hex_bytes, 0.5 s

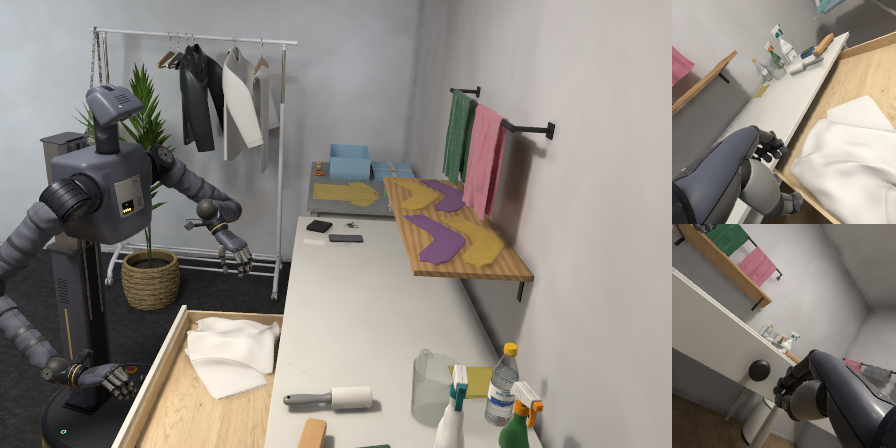R -507 1023 1310, 77 62 -15, 61 -78 -12, 0, tips 14 43 124, 22 52 125, 4 50 125, -13 51 122, -28 53 109. L -287 817 1689, 12 99 -8, -82 14 56, 58, tips 15 -11 124, 21 -84 126, 4 -83 125, -12 -85 121, -27 -87 109. Base. Camera 1042, 2 35 94, 100 -6 0

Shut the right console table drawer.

81F868859800800800FFF800800800800800800800800800800800800800800800800800800800800800605800800800800800800800800800800800800800800800800800800
